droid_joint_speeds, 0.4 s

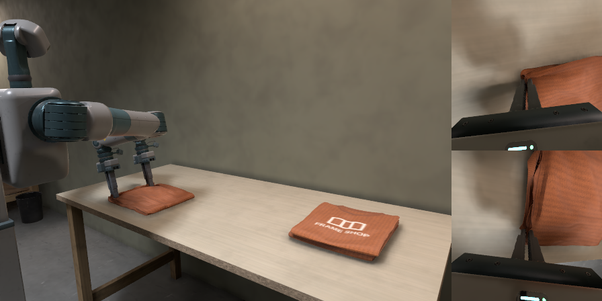R joints 83 -13 -106 89 -93 89 104, 433 150 21, 0 -24 -97, -2 -97 24, 8. L joints 81 36 -99 92 90 -65 -126, 635 146 22, 0 -24 -97, -2 -97 24, 6. Torso joints 706. Base. Camera -357 -1171 503, 76 62 -19, 63 -78 -3

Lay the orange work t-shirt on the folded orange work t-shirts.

[0.08, 0.04, 0.07, 0.11, 0.06, 0.04, 0.04, 0.94, 0.10, -0.01, -0.01, 0.05, 0.06, -0.06, 0.05, 0.97, 0.002, 0.000, 0.000, 0.000]
